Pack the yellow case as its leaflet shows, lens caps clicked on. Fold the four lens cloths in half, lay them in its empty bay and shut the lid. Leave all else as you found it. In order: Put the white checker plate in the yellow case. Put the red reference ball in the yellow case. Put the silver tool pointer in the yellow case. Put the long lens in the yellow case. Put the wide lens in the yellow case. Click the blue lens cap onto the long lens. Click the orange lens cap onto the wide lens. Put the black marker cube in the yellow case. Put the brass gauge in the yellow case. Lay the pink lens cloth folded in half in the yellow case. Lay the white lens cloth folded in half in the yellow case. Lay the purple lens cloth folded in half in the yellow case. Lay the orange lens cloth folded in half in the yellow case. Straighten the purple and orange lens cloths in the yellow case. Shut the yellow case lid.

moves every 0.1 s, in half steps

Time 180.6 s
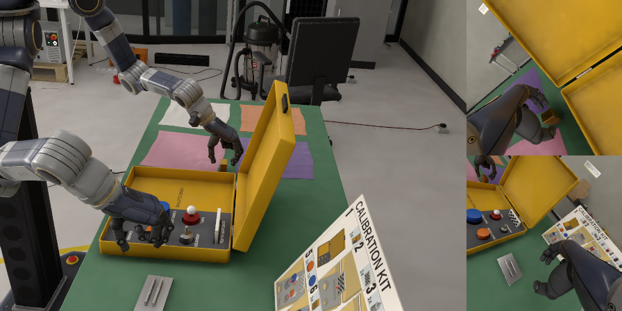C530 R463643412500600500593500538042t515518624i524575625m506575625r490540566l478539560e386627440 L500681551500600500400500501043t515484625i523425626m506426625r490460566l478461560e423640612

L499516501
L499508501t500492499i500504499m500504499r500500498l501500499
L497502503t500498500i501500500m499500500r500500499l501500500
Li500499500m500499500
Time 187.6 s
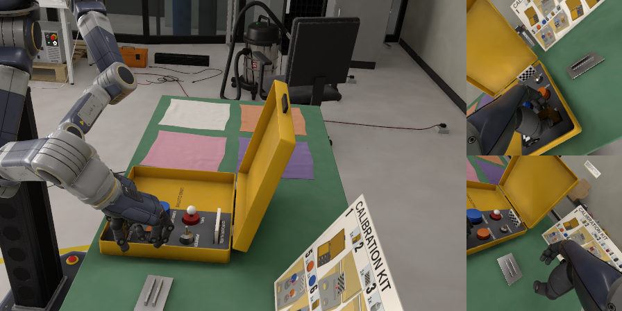C530 R463643412500600500593500538042t515518624i524575625m506575625r490540566l478539560e386627440 L440676466502600501400502505014t516468624i524438625m506438625r490457556l478458551e423619545

L497516503
L500518503
L500512503
L500510503
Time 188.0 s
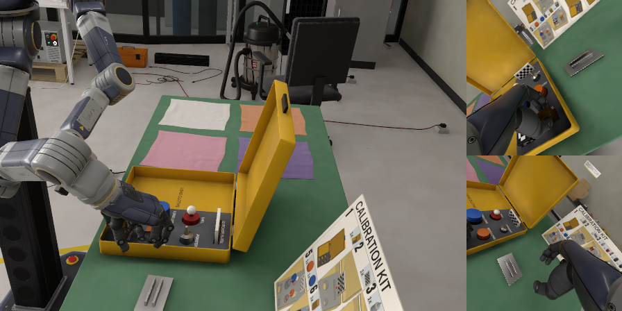C530 R463643412500600500593500538042t515518624i524575625m506575625r490540566l478539560e386627440 L440681466502600501400501505014t515468624i524439625m506438625r490457556l478458551e422620545

L499506501
L499502501
hold
hold
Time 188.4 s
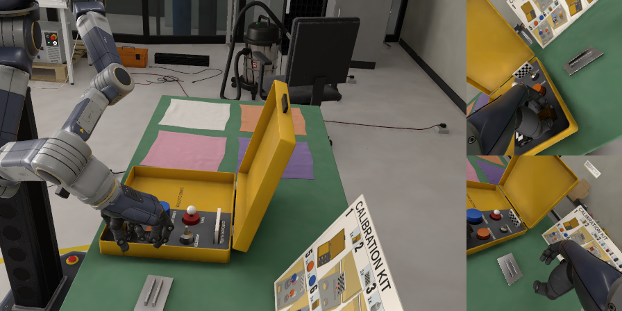C530 R463643412500600500593500538042t515518624i524575625m506575625r490540566l478539560e386627440 L440682466502600501400501505014t515468624i524439625m506438625r490457556l478458551e421620545

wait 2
L500498503t501483495i498508498m500508497
Lt500494498i499503499m500503499
Lt500501500i500499500m500499500
Lt500502500i501498500m500498500
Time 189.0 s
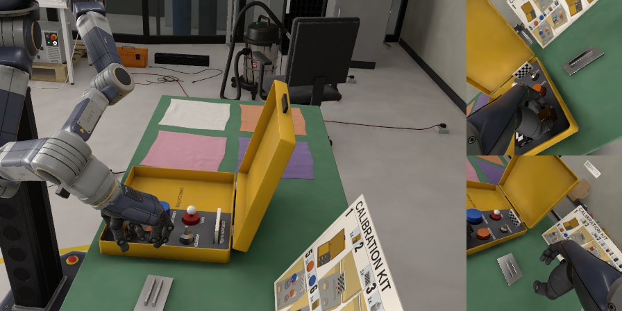C530 R463643412500600500593500538042t515518624i524575625m506575625r490540566l478539560e386627440 L440682466502600501400502505017t515470624i524438625m506438625r490457556l478458551e421620545

Lt500503500i501497500m500497500
Lt500503500i500496500m500496500
Lt500504500i500495500m500496500r500502504l501502503
Lm500497500r500501503l500501503
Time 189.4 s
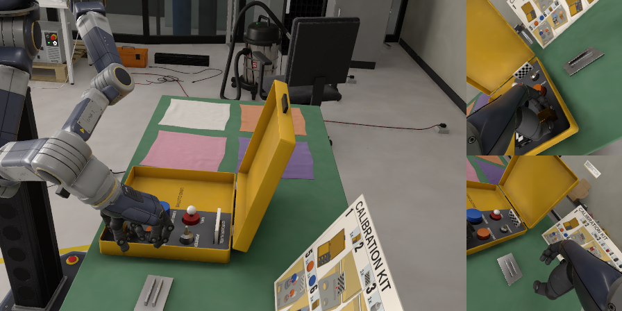C530 R463643412500600500593500538042t515518624i524575625m506575625r490540566l478539560e386627440 L440682466502600501400502505025t515473625i524433625m506433625r490457557l478458552e421620545

Li500498500r500502506l500501504
Lm500499500r500501504l500501502
Lr500500504l500500502
Lr500500502l501501504
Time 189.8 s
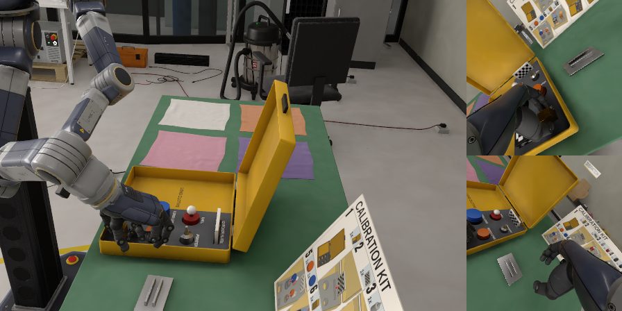C530 R463643412500600500593500538042t515518624i524575625m506575625r490540566l478539560e386627440 L440682466502600501400502505029t515475624i524431625m506432625r490459562l478460555e421620545

Lr500500502l501501503
Lr500500502l501501503
Lr500500502
L497496503t500501500i499499500m500499500r500501501
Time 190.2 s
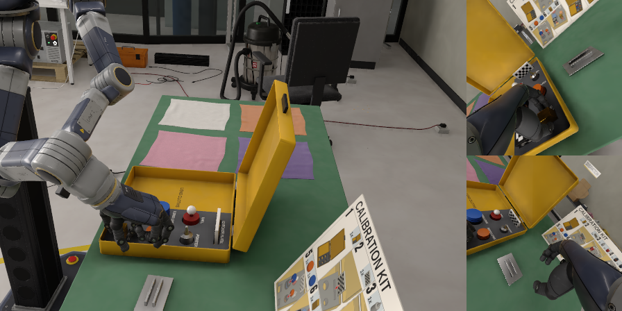C530 R463643412500600500593500538042t515518624i524575625m506575625r490540566l478539560e386627440 L440682466502600501400502505029t515475625i524431625m506431625r490459565l479461559e421620545

L497488503r500501501
L499476504t500503500i500497500m500497500
L502452504
L505436510t500503500i500497500m500497500
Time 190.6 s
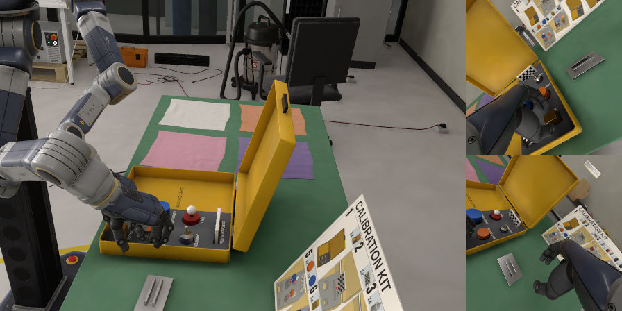C530 R463643412500600500593500538042t515518624i524575625m506575625r490540566l478539560e386627440 L440676466502600501400502505034t515478625i524429625m506429625r490460566l479461560e423619546

L514440529500508500500
R499498504 L526454552501518501500t500502500i500498500m500498500
R500500514499498499500 L536470570501526501500e552532582
R504502528499496499500i500501500 L542482581500530500500t500502500i500498500m500498500e547536596
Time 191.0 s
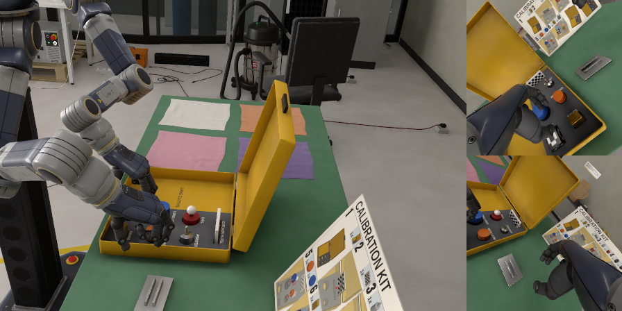C530 R463644414500600500592500539042t515518624i524575625m506575625r490540566l478539560e385627440 L447666478501600501402501520039t515480624i524426625m506426625r490460566l479461560e432624558

R507508548500492500500 L543488585500532500500e533536605
R509514569500486500500t500499500m500501500 L543490585500532500500t500502500i500498500m500498500e520534607
R512520586500484500500 L543490585500532500500i500499500e510530606
R515522594500482500500i500501500m500501500 L545490586501532501500t501502500i500499500m500498500
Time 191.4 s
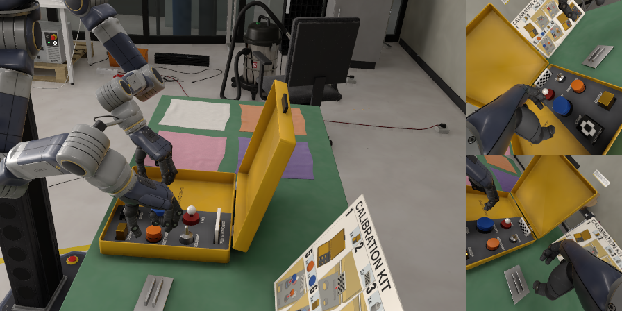C530 R466648430500600500588500548044t515518624i524576625m506576625r490540566l478539560e386632445 L457663497501600500410501543043t514482624i524424625m506424625r490460566l479461560e437632582

R517522599500480500500t500499500m500501500 L546488585501532501500i500499500
R517522601500480500500t500499500i500501500m500501500 L546490585499532501500t500502500i500498500m500498500
R516522600500482500500e506518528 L544492588499532501500
R516520600500482500500t500499500i500501500m500501500e506514525 L542494589500532500500e475506581
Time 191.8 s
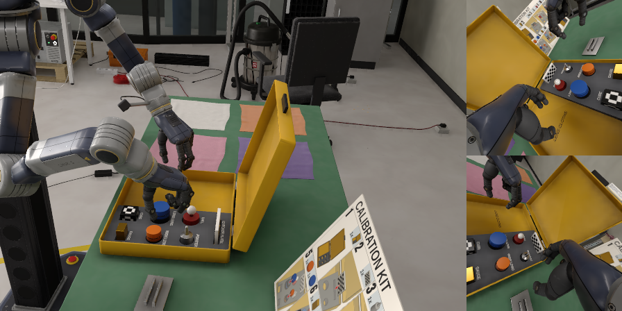C530 R470653451500600499580501560045t515517624i524577625m506577625r490540566l478539560e387637453 L467661515500600499423500564046t515484624i524422625m506422625r490460566l479461560e432637603

R513518600500482500500e506514528 L536498584501532499500t500501500
R506518602501480499500t500499500i500501500m500501500e507516531 L531502578501532499500i500499500
R499516603501480499500e504516531 L528504576501532501500
R493512603500482500500t500499500i500501500 L526506577501532501500t500501500m500499500
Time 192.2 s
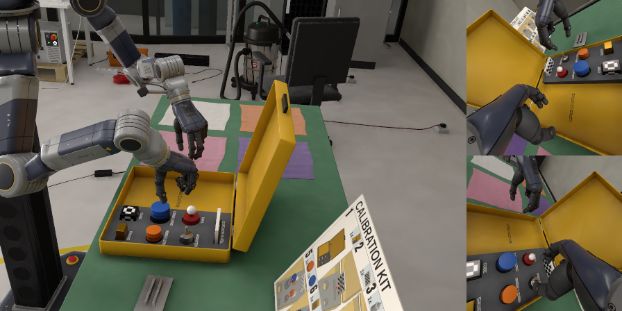C530 R472657474500600500570500571047t515516624i524578625m506578625r490540566l478539560e388640459 L475662532500600500441500581048t515484624i524422625m506422625r490460566l479461560e427637618

R489508602500482500500 L526508577500532500500
R489508602500480500500t500499500i500501500m500501500 L525508579500532500500
R489508602500480500500 L525508579500532500500
R487510601500482500500t500499500 L525508576500532500500t500501500i500499500
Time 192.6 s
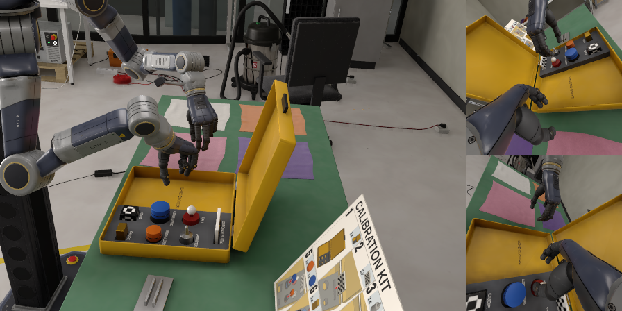C530 R469659496500600499559501581049t515515624i524579625m506579625r490540566l478539560e390643466 L481664549500600499462501593049t515485624i524422625m506421625r490460566l479461560e423634629

R486510602501482499500e510504512 L525508576501532499500
R486508602501480499500t500499500i500501500m500501500 L525508576501532499500m500499500
R487508601500480500500 L523508574501532501500
R487508601501482501500t500499500 L523508574501532501500t500501500i500499500
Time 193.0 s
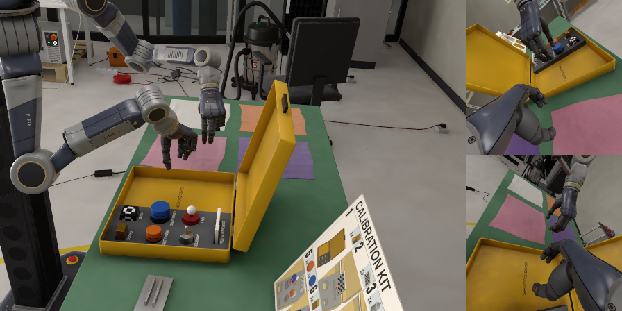C530 R467661519500600499546501589050t515514624i524579625m506580625r490540566l478539560e394643468 L486666566500600500486500599050t515486624i524421625m506420625r490460566l479461560e424629636

R487508601501482499500 L525508573500532500500e522470523
R486510599501480499500i500501500 L522512570500532500500e523470519
R483510600501482499500 L519522562500528500500e520478508
R479510598501484499500 L514536549500522500500e517488500
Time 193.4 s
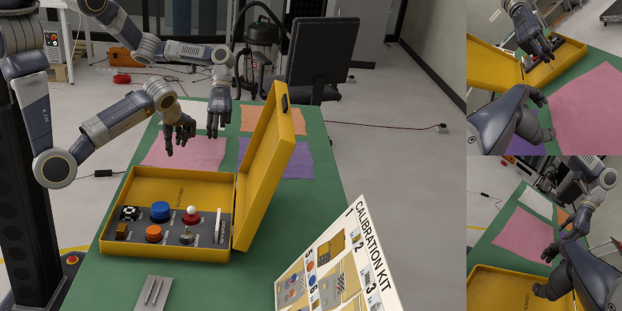C530 R464663542500600499533501594051t515514624i524580625m506580625r490540566l478539560e403641469 L492670581500600499508501600051t515486624i524420625m506420625r490460566l479461560e428624640

R472512597503484500500 L508552529501514499500e510500493
R466514594503486500500 L502562513e501510487
R462514593501490499500 L499552504
R460514592501490499500 L497532500
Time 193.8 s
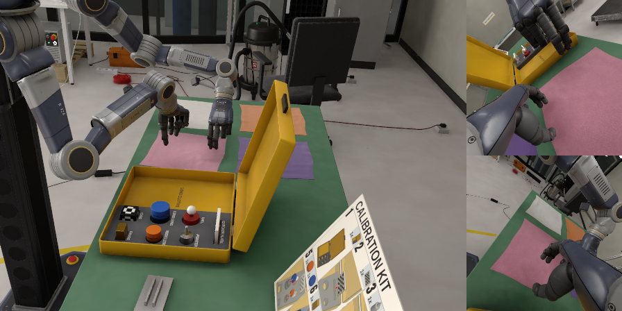C530 R457667563500600499523501597051t515514624i524580625m506580625r490540566l478539560e413640475 L493682584500600500512500599051t515486624i524420625m506420625r490460566l479461560e429625638

R460516592500490500500 L499514499
R460516592500488500500
R463522589501488499500 L499498499
R464532582503490500500
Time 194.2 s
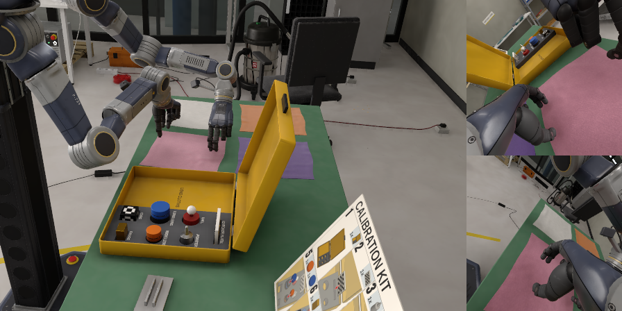C530 R450671581500600498515502599051t515514624i524580625m506580625r490540566l478539560e422637485 L493683584500600500512500599051t515486624i524420625m506420625r490460566l479461560e429625637

R475548556503494500500
R487560526
R495552506e493506502
R499532499 L497498497
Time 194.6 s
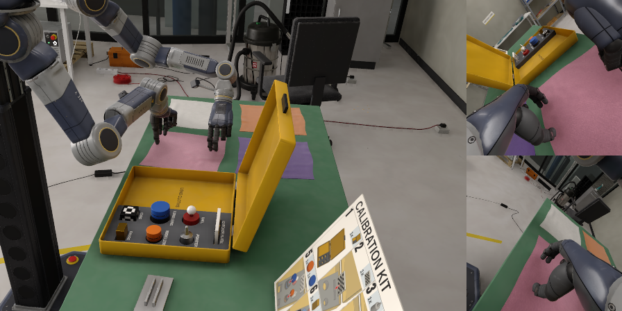C530 R446683590500600499513501599051t515514624i524580625m506580625r490540566l478539560e422637490 L493683584500600500512500599051t515486624i524420625m506420625r490460566l479461560e429625637

R501514496
hold
hold
hold
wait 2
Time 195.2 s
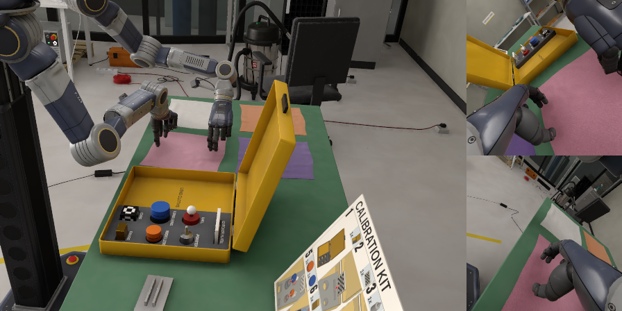C530 R446684589500600500513500599051t515514624i524580625m506580625r490540566l478539560e422637490 L493683584500600500512500599051t515486624i524420625m506420625r490460566l479461560e428626637

R498498496 L498498496
hold
L498498496
hold
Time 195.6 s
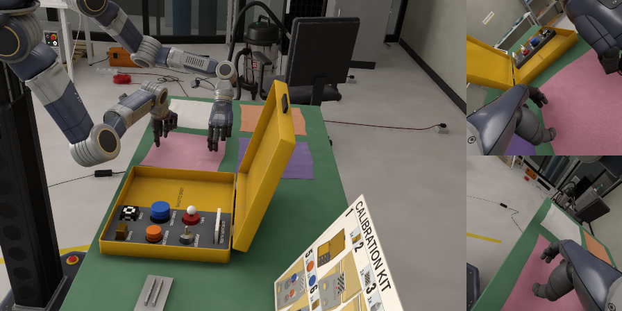C530 R446684589500600500513500599051t515514624i524580625m506580625r490540566l478539560e422637489 L493683583500600500512500599051t515486624i524420625m506420625r490460566l479461560e429626637

hold
R499502499 L499500499
R497504497 L499504499
R497508497 L499510499
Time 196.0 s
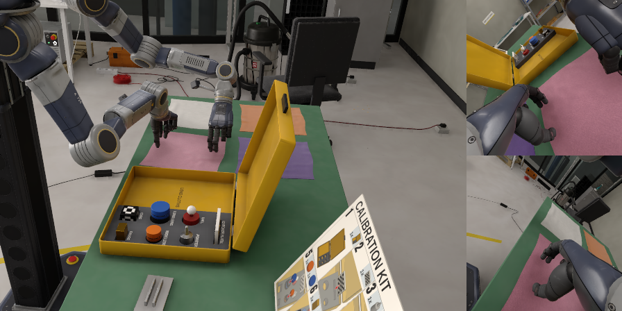C530 R446685589500600500513500599051t515514624i524580625m506580625r490540566l478539560e421638489 L493684583500600500512500599051t515486624i524420625m506420625r490460566l479461560e429626637

R499512499 L499514499
R499518499 L499518499
R496518499 L500522497
R496518499500498500500 L500520497
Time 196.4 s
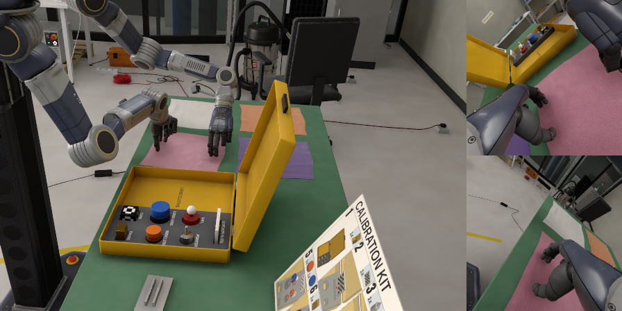C530 R446689589500600499513501599051t515514624i524580625m506580625r490540566l478539560e420638490 L493689583500600500512500599051t515486624i524420625m506420625r490460566l479461560e429627635

R499514499 L497516497501500501500
R499510499 L497510497
R496506499 L499506499500500500500
Rm500501500
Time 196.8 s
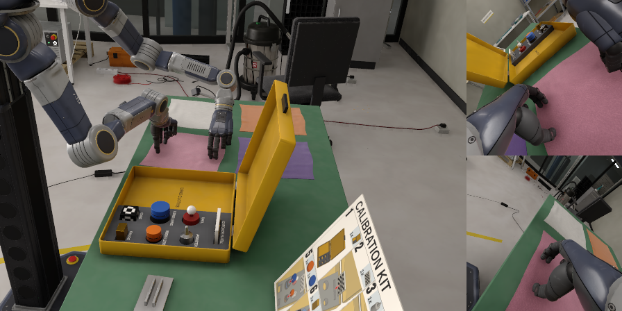C530 R446690589500600500512500599051t514514624i524580625m506580625r490540566l478539560e420638490 L493690583500600500512500599051t515487624i524420625m506420625r490460566l479461560e429627634

R497506497500500500500
Lm500499500
hold
Lt500499500
Rt501506500i500497500m500498500r500500499l500500499 Lt500494500i500503500m500503500r500500499l500500499
Rt501513499i500494500m500495500r500500497l501500497 Lt501488499i499506500m500505500r500500497l500500497
Rt502517498i499492500m500493499 Lt501484498i499507499m500507499
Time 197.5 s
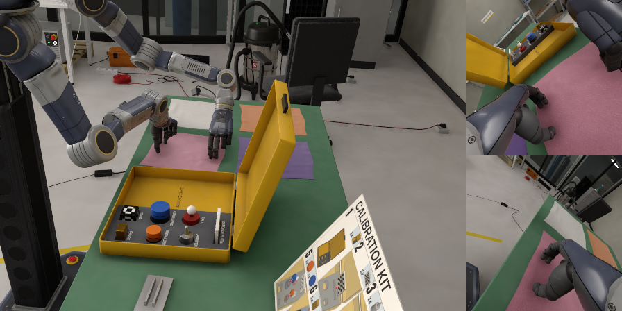C530 R446690589500600500512500599046t515517624i524579625m506577625r490540564l479539558e420638490 L493690583500600500512500599043t515481624i524421625m506424625r490460564l479461558e430627634

Rt502520497i499490499m500492499r500500497l501501497 Lt501483497i499510499m500507499r500500497l501500497
Rt502517496i499488498m500492498r500500497 Li499510499m500507499r500500497l501499497
Rt499489502i500499500m500503501r500500502l500500502 Lt500498500m500504500r500500497
Rm500506502r500500502l500499503 Lt500503501i500506500r500500497l500500498
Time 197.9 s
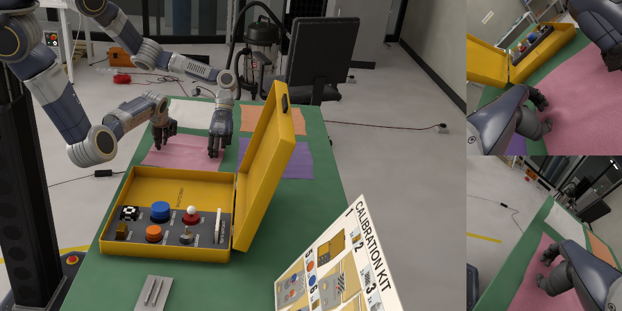C530 R446690589500600501512499599025t516532622i523574625m506570624r490540562l479540556e420638490 L493690583499600499512501599024t516468622i523427625m506431624r490460561l479460555e430627634

Ri501503501r500500502 Lr500499497l500500498
Rt499490501r500500502l500500502 Lt499504501r500499499l500499499
Rt499489501 Lt499504501m500499501l500499500
Rt499489500i501503500m500503500 Li500503500r499499502l500500502
R499500499500500500500t499489501 L499500499500500500500r500500502
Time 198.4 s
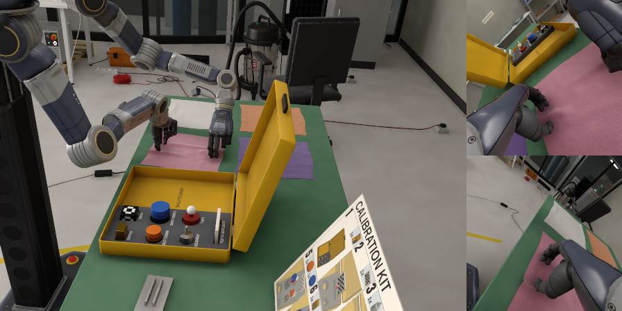C530 R446690589500600501512499599038t515522624i524575625m506575625r490540566l479539560e420638490 L493690583499600499512501599030t515474624i524427625m506430625r490459559l479459554e430627634

Rt499488501 Lr500500502l500501502
Lr500500502
Rt500493500i499500500m500499500 Ll501500501
Ri499499500
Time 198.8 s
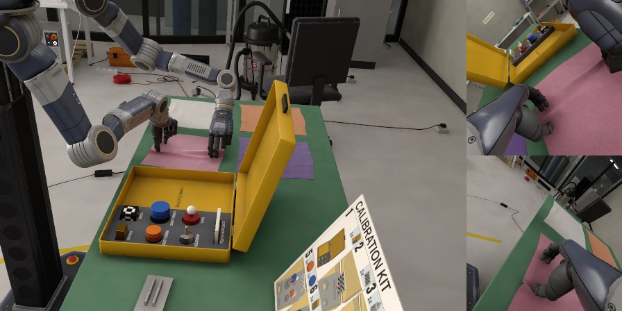C530 R446690589500600500512500599049t514514624i524578625m506577625r490540566l479539560e420638490 L493690583499600499512501599030t515474624i524428626m506430625r490459562l479460556e430627634

Rt500497500 Ll500500501
R499500499 Lr500500501
Rt500499500
Rt501501500 L499500501t500501500l501500501
R497504497496500499500 L499502501506500497500r500500501
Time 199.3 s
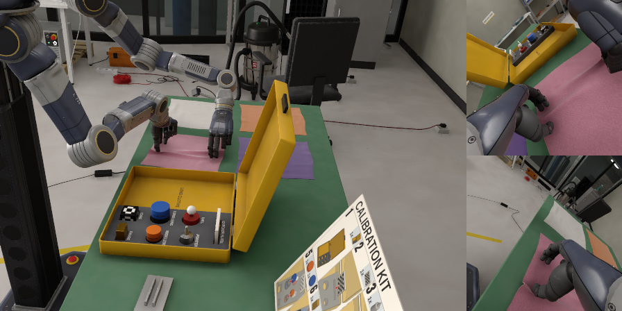C530 R446690589500600500512500599049t515513624i523577625m506576625r490540566l479539560e420638490 L493690583500600499512501599031t515475624i524428626m506430625r490459563l479460557e430627634

R497506497492500500500t501502500i500499500 L499504504508500497500t500502500r500500502l500500502
Rt500503500 L499506504507500498500t500502501i500502500
Rt500503500 Lr500500502
Rt500501500 Li500502499r500501501
Rt500505500i500495500m500496500 Lt500494500i500502500m500505500l501501501
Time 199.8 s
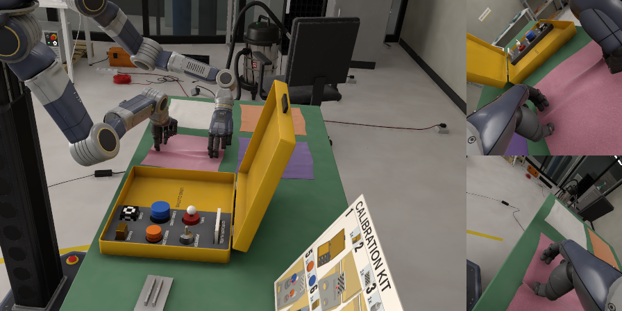C530 R446690589500600498512502599046t515516624i523577625m506577625r490540566l479539560e421638491 L493690583501600502512498599034t515477625i524427626m506430625r490459566l478460559e430627634

Li500501500
Rt500505500m500495500 Lt500494500i499500500m500505500
Rt500504500i500499500m500496500 Lt500495500m500505500
Rt500504500m500496500 Lt500496500m500505500
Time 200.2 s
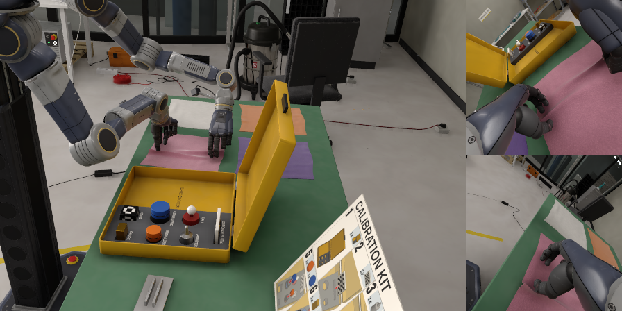C530 R446690589500600498512502599038t515521624i524576625m506572625r490540566l479539560e421638491 L493690583500600502512498599024t515470625i524426625m506436625r490460566l479461560e430627634

Rt500504500m500495500 Lt500495500m500505500
Rt500504500m500495500 Lt500495500m500505500
Rt500504500i501500500m500495500 Lt500495500i500499500m500501500
Rt500504500i501500500m500499500 Lt500495499i500499500
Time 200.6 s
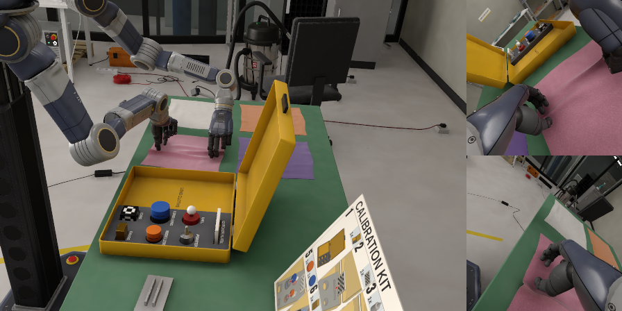C530 R446690589500600498512502599033t515525624i524577625m506570626r490540566l479539560e421638491 L493690583501600502513498599017t515465625i523427625m506438626r490460566l479461560e430627634

Rt500504500i500500501 Lt500495499
Rt500504500i499500500 Lt500496500
Rt499504500
Rt499503500 Lt500497500
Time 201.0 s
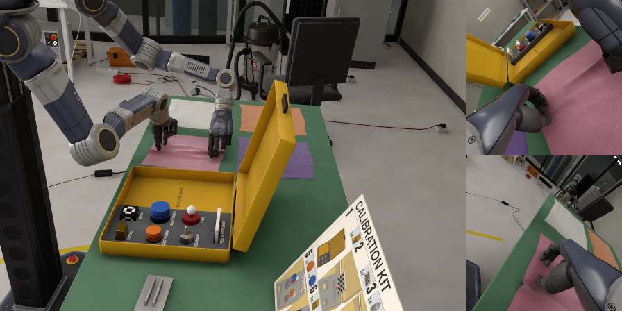C530 R446690589500600498512502599028t516530624i523577625m506571626r490540566l479539560e421638491 L493690583501600502513498599013t515460624i524426625m506437626r490460566l479461560e430627634

Rt500504500m500499500 Lt500495500
Rt500504500
Rt500504500
Rt500504500 Lt500498500
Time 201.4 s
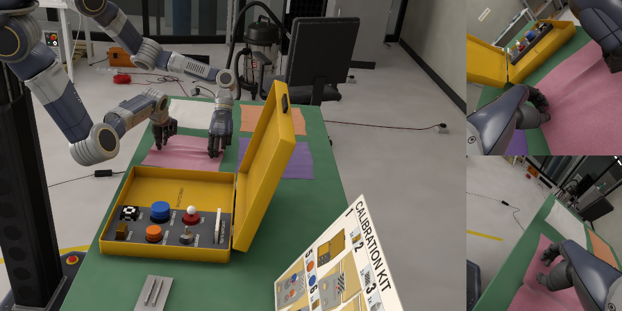C530 R446690589500600498512502599023t515536624i523577625m506571625r490540566l479539560e421638491 L493690583501600502513498599008t515455625i524426625m506437626r490460566l479461560e430627634

Rt500504500 Lt501489494i499506499m500507497r500500499l500499499
Rt500504500 Lt503477487i499513497m499513494r500500497l500500497
Rt500504500 Lt504471482i498518496m499517492
Rt500504500 Lt503475485r500500497l501500497
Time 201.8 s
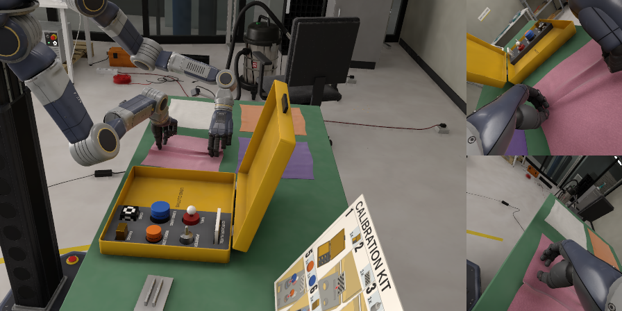C530 R446690589500600498512502599019t515540625i523577625m506571625r490540566l479539560e421638491 L493691583501600502512497599000t517448621i523433624m506439625r490460564l479461557e430627634

Rt500506500 Lt502477486r500500497
Li499510497r500500497l501499498
Rt500506499 Lr500500497l500500498
Rt501508497i500497500m500496499 L497504500r500500497l500500498
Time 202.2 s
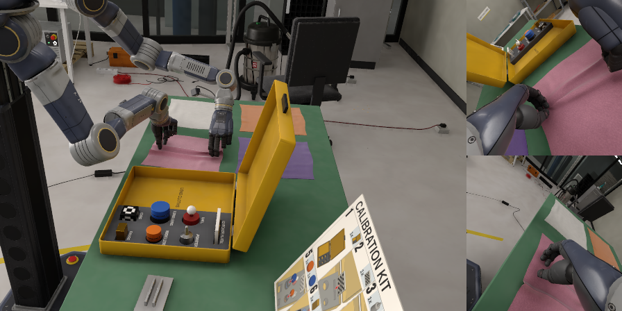C530 R446690589500600497512503599017t515542626i523577625m506571626r490540566l479539560e421638491 L493690583501600503512497599000t517447621i523433624m506439625r490460560l479460555e430627634

Rt502523490i500488498m500487496r500500498l500500498 Lt502476486i499511497l500500498
Rt504531484i499482497m500482494r500500497l501500497 Lr500499498l500499498
Rt503527485i498481496m499485494r500500497
Rt501516491r500500497l501501497 Ll500499499
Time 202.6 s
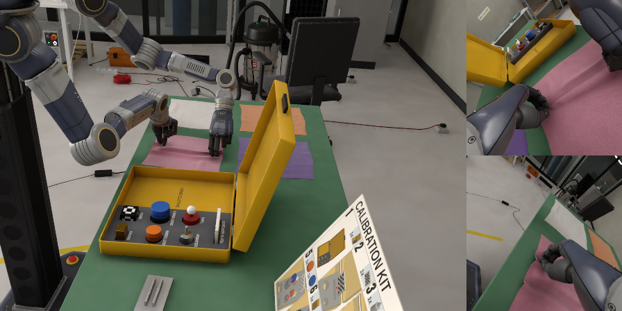C530 R446690590500600498512502599000t518565616i523570624m506558621r490540563l479539557e421638491 L493690583501600503512497599000t517447621i523433624m506439625r491460558l479460552e430627634

Rm500494498r500500497 Lr499499499l500499499
Rt497481508i501503501m501504505r500500504l500500503
Rm501504505 Lr499499499l500499499
Rt497483507m501501503 Lr500498499
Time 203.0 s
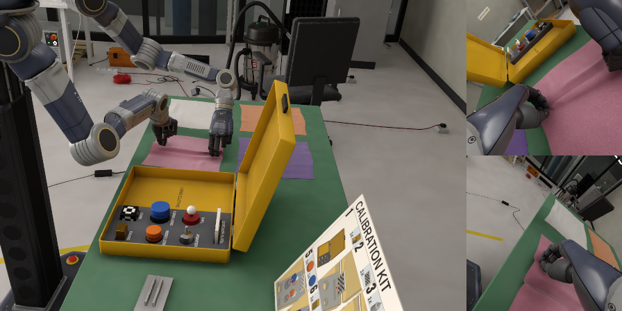C530 R446690589500600497512503599000t518557621i524571625m506557624r490540565l479539558e421638491 L493690583501600503512497599000t517447621i523433624m506439625r490459557l478459551e430627634

Rm500497501
R499500499500500500500 L499498499500500500500
Rm500495500
Rm500495500 L499500499
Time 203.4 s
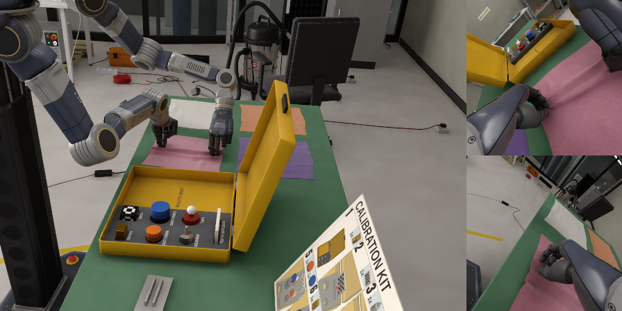C530 R446690589500600498512502599000t516548624i524572625m506555626r490540566l479539559e421638491 L494690583501600503512497599000t518445621i523433624m506440625r490457556l478458551e430627634

Rm500494499 Li499511497
Rm500494499 Lt501477487
Rm500493499 Lm499515493
Rt500513495i499494499m499493496r500500499l500500499 Li499509497
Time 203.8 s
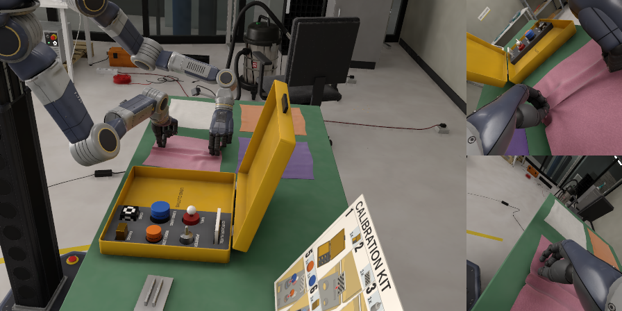C530 R446690589500600498512502599002t516546625i524573625m506552627r490540566l479539559e421638491 L494690583501600503512497599000t518442620i523436624m505442624r490457556l478458551e430627634

R497502497t502526488i498487497m499488492r500500497l500500497
Rt503536481i498482496m498483489 Lt501480488i498511497
Rt501527484r500500497l501500497 Lm501503499
Rm498490495r500500497l501501498
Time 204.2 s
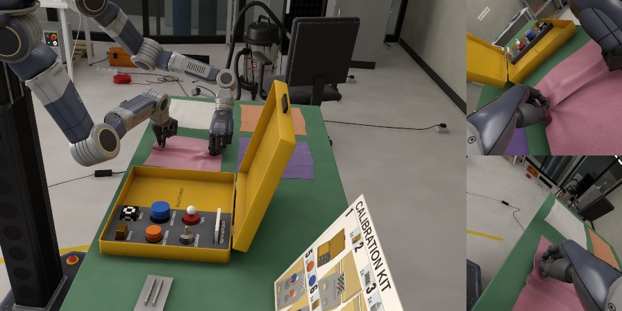C530 R446690589500600497512503599000t519560620i523567625m506542620r490540563l479540556e421638491 L494690583501600503512497599000t517437618i524433624m505453619r490457556l478458551e430627634

Rt501521487i498487496m499493496r500500497l501501498 Lt502485491i498513496
Rt501519488m500496498l500500498
Rt500505496i499492498m501506502r499500500l500499500 Lt501484490i498514496
R499496499t498476505i500502500m501524506r499500503l500500502 L499496499t501483489i498516495m499505498
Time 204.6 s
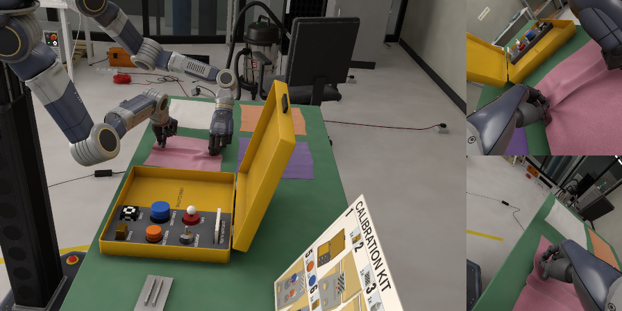C530 R446690589500600497512503599000t518560619i523567625m505541619r490540561l479540555e421638491 L494690583501600503512497599000t518437618i524433625m506453620r490457556l478458551e430627634

R499494499t498461506i500510501m501536507r500500504l500500502 L499492499
R499492499t497461505m501529505r500500504l500500502 L499488499
R499488499503500500500t498473501m500518501r500500502l500500502 L497486500t503484490
R499488499r500500502 L496486499
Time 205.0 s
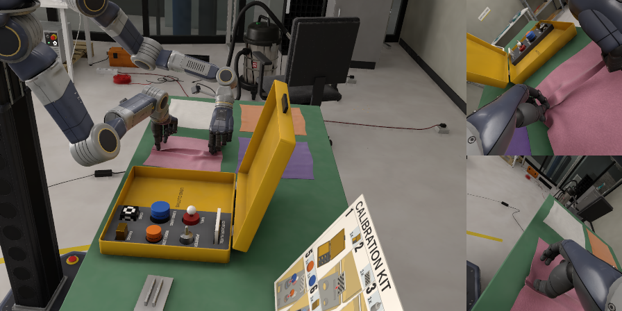C530 R446688589500600499512501599043t515519625i523577626m506575625r490540565l479540557e421638490 L493688583501600503512497599000t516435617i524434624m505455619r490457556l478458551e429626635

R497488497l500500502 L497484497
R497488497 L499484499
R500490497501500499500 L499486499
R500490497503500500500l500499501 L499488499t503487491
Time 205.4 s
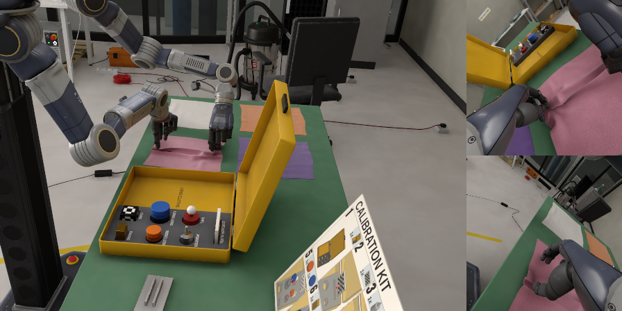C530 R446686589500600499512501599046t515516624i523577626m506578625r490540566l478540559e421638490 L493685583501600503512497599000t516435617i524434624m505456619r490457556l478458551e429626636

L499492499t503490490
R497496500 L497494497t502496495i498511497m501499501r500499498l500499499
Lt501503500i499506499m501496503l500499498
Rl501500500 L499498499t499510504i500501501m501492505r500499498
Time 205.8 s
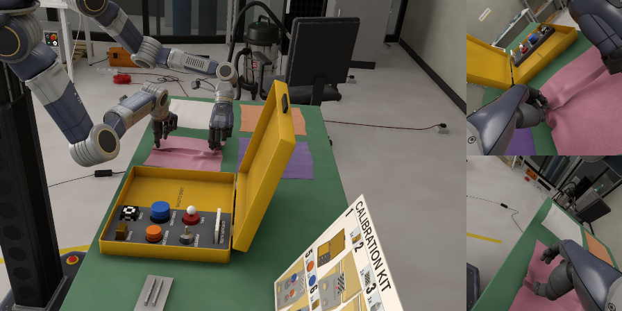C530 R446685589500600500512500599047t515516624i523577626m506578625r490540566l478539560e421638490 L493684583501600503512497599000t517439617i524434625m505455620r490456554l478457549e429626636

Lt498520507i500499502m501493506r500503507l501503506
Li500503501r500504512l501504511
Li500505500m500496503
Li500507500r500500505
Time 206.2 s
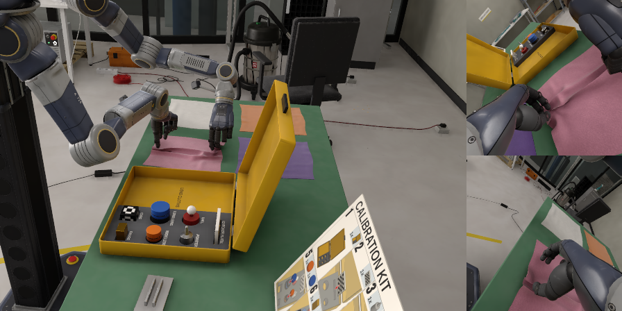C530 R446685589500600500512500599047t515516624i523577626m506578625r490540566l479539560e421638490 L494684583501600503512497599000t517454623i524438626m506451624r490460565l479461559e430626636

Li500506500
Lt498509503i500497502m500500499
Lt497525504i498479503m499508486
Lt498535503i496468501m499511466
